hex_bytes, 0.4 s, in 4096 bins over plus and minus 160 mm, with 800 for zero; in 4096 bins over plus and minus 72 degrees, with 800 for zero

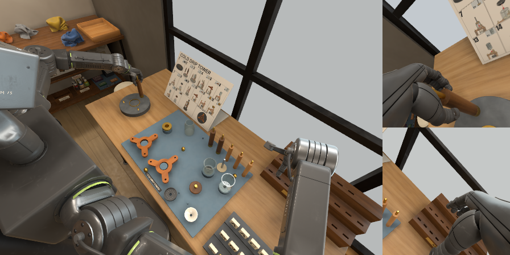R 306 485 254, 0 100 0, 66 0 76, 81, tips 13 -10 103, 18 89 104, 3 90 105, -11 90 102, -24 88 86. L -299 673 869, -1 100 -2, -42 -2 -91, 29, tips 12 -19 104, 20 -60 105, 5 -60 105, -8 -34 52, -18 -33 47. Base. Camera 820, 2 78 62, 100 -3 0

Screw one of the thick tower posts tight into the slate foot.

8008008008008008000008008008008008008008008008008008008008008008008117F98067FD800312A5D80080080080080080080D7FD8018007FF816810805824800800800
